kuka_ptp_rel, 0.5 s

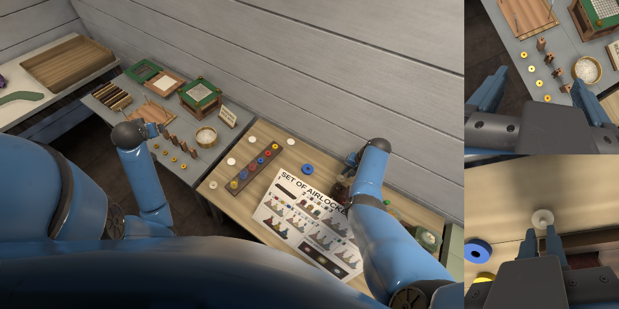R joints 22 35 49 0 -84 0, 591 -421 72, 0 0 -100, -38 -93 0, 16. L joints 30 -1 138 0 -95 0, 447 427 317, 58 33 -74, 50 -87 0, 94. Torso joints 828. Base. Camera 95 16 887, 49 12 -86, 24 -97 0

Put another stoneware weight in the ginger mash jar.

R: PTP_REL {A1 0.27, A2 4.20, A3 -14.74, A4 0.24, A5 10.34, A6 -0.86}
R: GRIP(34.5)
L: PTP_REL {A1 0.09, A2 -0.02, A3 0.02, A4 0.08, A5 0.01, A6 -0.05}
